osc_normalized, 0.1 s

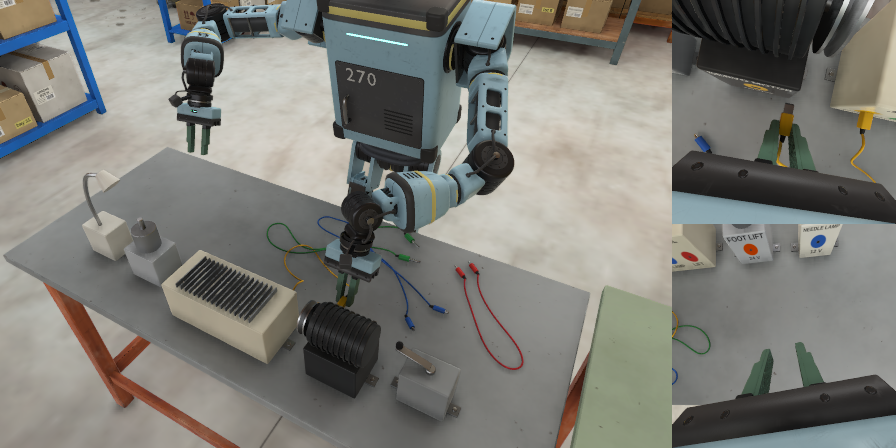R 412 -400 177, 41 7 -91, 17 -99 0, 32. L 618 187 83, 34 0 -94, -1 -100 0, 14. Base. Camera 1232 526 911, -65 -38 -66, -49 87 -1

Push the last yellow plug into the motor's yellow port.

[0.000, 0.000, 0.000, 0.000, 0.000, 0.000, 0.41, -0.006, 0.083, -0.050, 0.006, 0.005, 0.007, 1.00, 0.000, 0.000, 0.000]
